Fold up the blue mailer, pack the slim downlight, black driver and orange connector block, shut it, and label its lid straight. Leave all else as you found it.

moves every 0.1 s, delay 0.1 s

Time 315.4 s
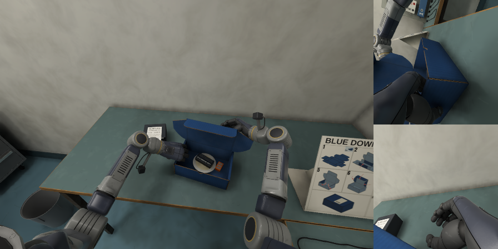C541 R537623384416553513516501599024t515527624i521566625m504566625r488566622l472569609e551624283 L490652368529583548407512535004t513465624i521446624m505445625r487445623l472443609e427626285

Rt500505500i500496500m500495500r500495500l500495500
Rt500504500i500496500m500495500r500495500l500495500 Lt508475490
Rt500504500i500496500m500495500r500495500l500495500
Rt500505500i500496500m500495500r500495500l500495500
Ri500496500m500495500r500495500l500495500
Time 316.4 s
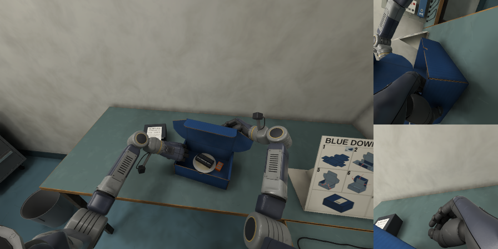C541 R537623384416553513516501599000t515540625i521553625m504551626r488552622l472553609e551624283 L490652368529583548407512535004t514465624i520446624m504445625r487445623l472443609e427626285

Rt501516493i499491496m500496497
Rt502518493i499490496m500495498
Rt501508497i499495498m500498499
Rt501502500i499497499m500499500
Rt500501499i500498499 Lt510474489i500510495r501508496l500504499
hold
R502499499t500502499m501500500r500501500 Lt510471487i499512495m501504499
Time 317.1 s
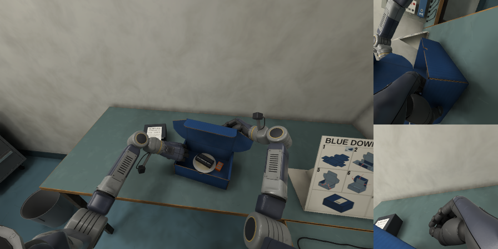C541 R537623384416553513516501599000t515543624i521553625m504550625r488551622l472553609e551624283 L490652368529583548407512535004t514465624i521446624m503445625r487445623l472443610e427626285

R517498498501504500500t500493501i500507501m500509501r499509501l498508502 L500504500t510468485i499513494m501505498l499505499
R532497496501510500500t500476502i500523502m499522502r499523502l498521503 L500505499i499514494
R537498493502514501500t500466501i500530501m500530501r500532500l500532500 Lt511468485
R533499491502517501500t500472499i499522499r501523499l501526498 Ll500506498
R529501488502521500500t500484499i499515498m501516499
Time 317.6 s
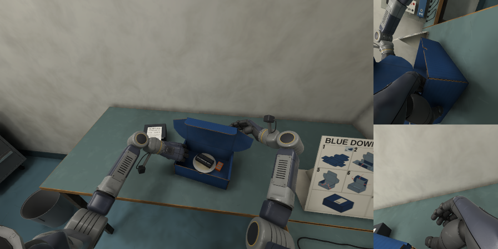C541 R551622382419552528532499595044t515517626i522577627m504574627r487577623l471579612e552626280 L490652368529582549407512535004t514465624i522447624m504445625r487445623l472444610e427626285

R525501485503524500500m500509499r500507499l501506498
R523501484503525500500
R523502484502525500500
R523502485503525501500
R522502485503525501500
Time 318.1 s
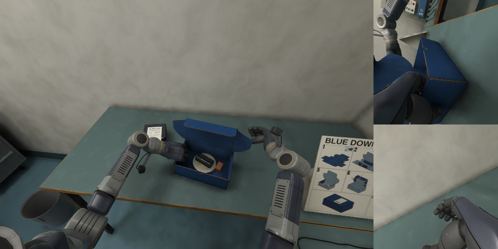C541 R566623376441550563571496570065t515507625i521587625m504587626r487587622l472589609e548634263 L490652368529582549407512535004t514465624i522447624m504445625r487445622l472444610e427626285

R522502485503525500500t501500499 Lt511467484l501505498
R520501486503523500500
R508500485502514500500
R496499484
R491500484t500500501 L500505499
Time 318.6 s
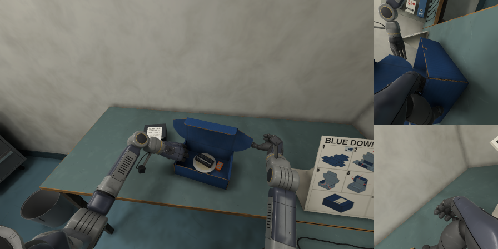C541 R575623369468546582591493540065t515507624i521587625m504587626r487588622l472589609e546637249 L490652368529582549407512535004t514465624i523447624m504445625r487445622l472444609e427626285

R490500485
R487500485t499499501
R484499485t499498500
R483499487500498500500t499496500
R482499491500496500500
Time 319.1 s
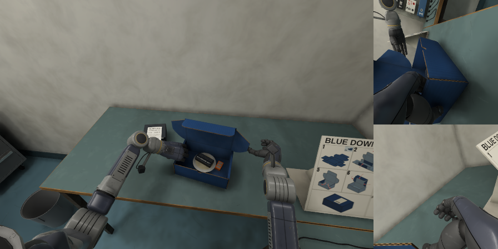C541 R569623360467546582591493540062t515510625i521587625m504587626r487588622l472589609e549638239 L490652368529582549407512535004t515465624i523446624m504445625r487445622l472444609e427626286

R483499495500493499500t499495499
R485499498500490499500t499495499
R491499499
R497499499500498500500t500495499
Lt511467484r501508496l502505499
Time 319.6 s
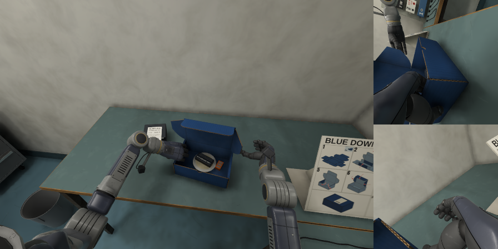C541 R561622358459547578586492550064t514508624i521587625m504587626r487588622l472589609e551638236 L490652368529582549407512535004t515465624i523446624m504445625r487445622l472445609e427626285

Rt500495500
Rt500495500 Lt511468485i497513494
R497499500502499499500 Lt511470487i497512495m500503499
R493499501504496498500t500492500i500503500m500503500r500503500l501501500 Lt511471487i498511495
R488500505502490498500 Lt511472487r501507497l501504498
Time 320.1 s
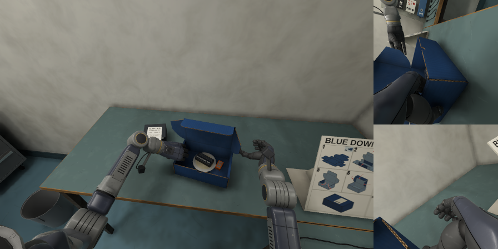C541 R560622359458546578585490551066t515506624i521587625m504587626r487588622l472589609e551638235 L490652368529582549407512535004t515465624i520446624m504445625r487446622l473445609e427626285

R485500510500483498500t500492500i500503500m500504500r500504500l500503499 Lt512473488i500510496m500502499
R483499513499480497500t500491499i500504500m500504500r500504500l499504498 L501505499
R483498515499480497500t500494499i500501500m500501500r500501500l499502499
R483498514499480497500l500501500 Lt511474489i500509496l501503499
R484499512500481497500t501499500
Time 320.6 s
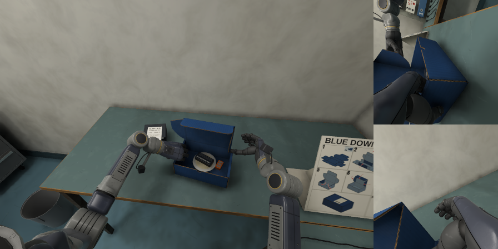C541 R552622364439548563567488574079t514498624i521592625m504592626r487593622l472593607e548637244 L490652368529582549407512535004t515465624i520446624m504445625r487446622l472446609e427626286

R490499507500488498500t501501500 Lm500502500
Rt501502500 Lr502507497
Rt502503500
Rt502503501
Rt502503501
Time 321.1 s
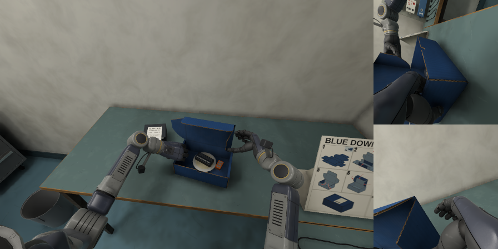C541 R548622366430550551551486585076t515499624i521591625m504591626r487592622l473593608e546636253 L490652368529582549407512535004t515465624i521446624m504445625r487446622l472445609e427626285

R498500501500499500500t501506501i500496500m500496500r500496500l500496501
R492500507496494501500i500498500m500499499
R486499513492489502500t500513500i500494500m500498499r500495500l500496501
R486499511494490501500t501521499i500490500m500495499r500495500l500497500
R489500506498494500500t501522498i500488500m500493500r500495500l500496500 Ll500503499
